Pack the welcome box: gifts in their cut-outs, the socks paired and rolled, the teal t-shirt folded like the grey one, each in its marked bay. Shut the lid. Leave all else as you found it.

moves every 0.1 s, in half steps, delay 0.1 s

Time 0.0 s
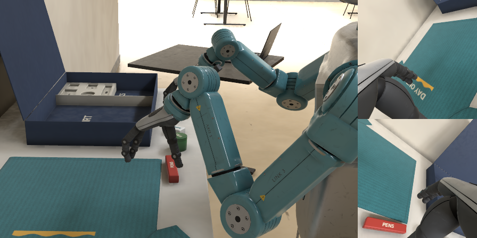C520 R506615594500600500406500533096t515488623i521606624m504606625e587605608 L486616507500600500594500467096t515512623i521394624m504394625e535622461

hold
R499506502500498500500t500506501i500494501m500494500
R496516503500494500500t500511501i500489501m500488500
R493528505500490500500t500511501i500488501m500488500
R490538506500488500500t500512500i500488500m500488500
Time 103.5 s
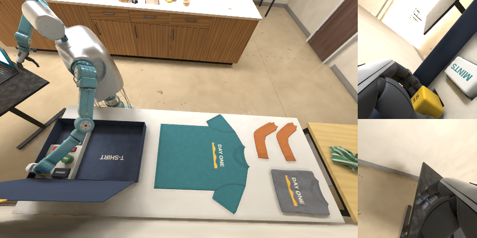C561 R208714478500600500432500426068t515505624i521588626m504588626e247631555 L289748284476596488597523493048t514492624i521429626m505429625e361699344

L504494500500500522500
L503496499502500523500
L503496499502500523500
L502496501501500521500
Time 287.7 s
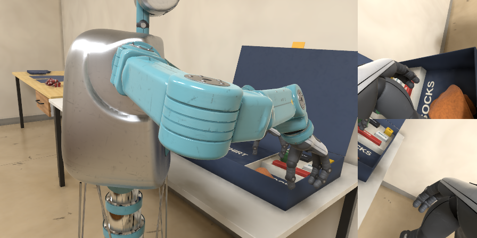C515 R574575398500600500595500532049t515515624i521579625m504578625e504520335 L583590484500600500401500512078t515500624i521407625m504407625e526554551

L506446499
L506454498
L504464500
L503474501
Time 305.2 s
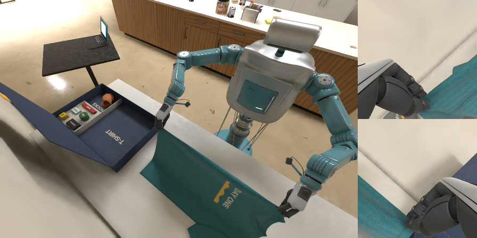C551 R474679376483596478441473424000t515535625i521548625m506550625e506640477 L599678279483596478559527576000t516464625i521449626m506450627e684654340

R528530536494500503500 L528530536494500503500
R528534534496500503500 L526534534497500505500
R525538533498500502500 L525536533
R525538533496500503500 L525538533498500502500
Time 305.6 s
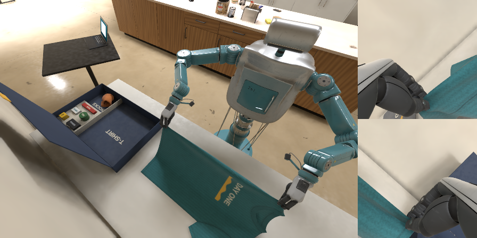C551 R479685384481595475441469425000t515535625i521548625m506550625e506644486 L604685286481595475558532575000t516464625i521449626m506450627e694658343

R523538533496500503500 L525536533496500503500
R523538533496500503500e503504534 L525538533496500503500
R525536533e505506530 L525536531496500503500
R525536531496500503500e507510529 L525538531496500503500
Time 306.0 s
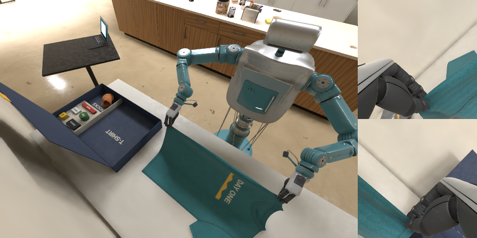C551 R485693390479594473442465426000t515535625i521548625m506550625e506646494 L609693293479594473558535574000t516464625i521449626m506450627e702661347

R525538533 L525536533
R525538533496500503500 L525538533498500502500
R521532529 L523534529496502503500
R518528526498500502500 L520530523
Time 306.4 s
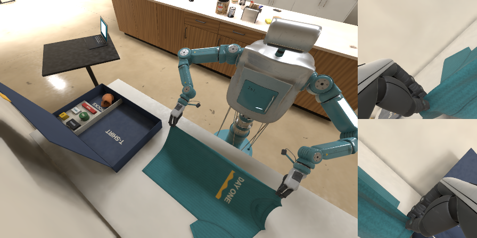C551 R490701397477593470443463427000t515535625i521548625m506550625e508649500 L615701299477593471557537573000t516464625i521449626m506450627e710663351

R515522518498500502500 L515522518498500502500
R510516513 L510514513e513496504
L505508507
R500502502 L502502502
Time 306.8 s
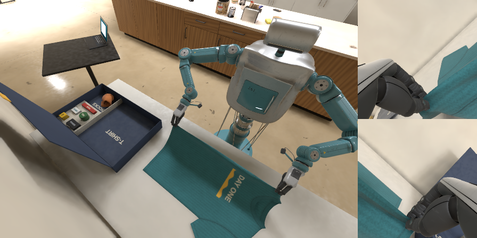C551 R493705401476592469443461428000t515535625i521548625m506550625e509650503 L618705303476592469557539572000t516464625i521449626m506450627e714663353

hold
hold
hold
hold
hold
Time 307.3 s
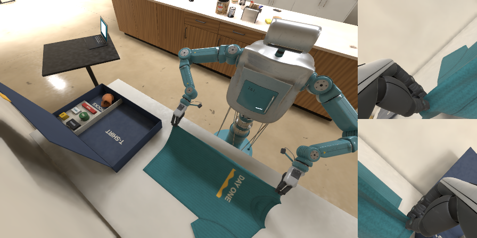C551 R493705401476592470443461428000t515535625i521548625m506550625e509650503 L618705303476592469557539572000t516464625i521449626m506450627e714663353

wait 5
R500502502
R505506507 L505506505
R510514513498500502500 L510514513498500500500
R515522520496500503500 L515522520496500503500
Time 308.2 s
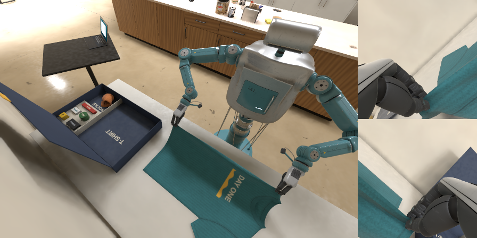C551 R493706401476592470443461428000t515535625i521548625m506550625e509650504 L618706303476592469557539572000t516464625i521449626m506450627e715663353

R518528526496500503500 L520528525496500503500
R520530527496500503500 L520532527496500503500
R522532527496498503500 L522532527
R520532527 L522532527498500502500
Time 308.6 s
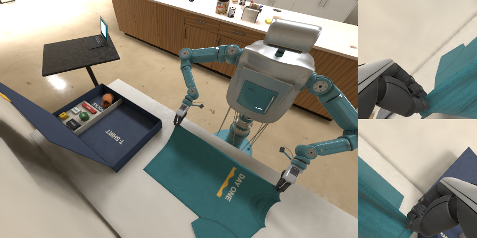C551 R496711405475591468444459428000t515535625i521548625m506550625e511652507 L621710307474591467556541572000t516464625i521449626m506450627e718664357

R520532527498500502500 L522530527496500503500
R520532527496500503500 L520532527496500503500
R521532529496500503500 L520532527496500503500
R521532529496500503500 L520532527
